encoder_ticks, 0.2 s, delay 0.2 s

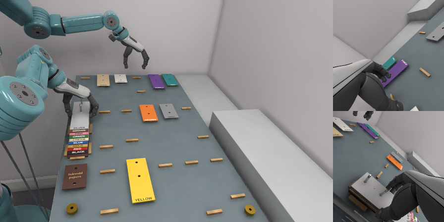R joints 45 -2 -93 93 5 -93 96, 334 101 50, -1 4 -100, 100 -1 -2, 53, tips 15 14 126, 21 82 125, 4 82 125. L joints 30 35 -10 77 35 -63 1, 564 407 101, 0 0 -100, -100 0 0, 65, tips 15 -7 124, 22 -86 126, 4 -87 126. Torso joints 385. Base. Camera 413 -629 512, 26 81 -52, 97 -24 10
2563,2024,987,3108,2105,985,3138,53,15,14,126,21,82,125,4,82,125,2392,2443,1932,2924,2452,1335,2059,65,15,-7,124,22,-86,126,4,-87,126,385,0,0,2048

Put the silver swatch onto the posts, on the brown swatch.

2563,2024,987,3108,2105,985,3138,58,15,11,126,21,86,126,4,86,125,2536,2374,1887,2674,2447,1423,1969,65,15,-7,124,22,-86,126,4,-87,126,385,0,0,2048
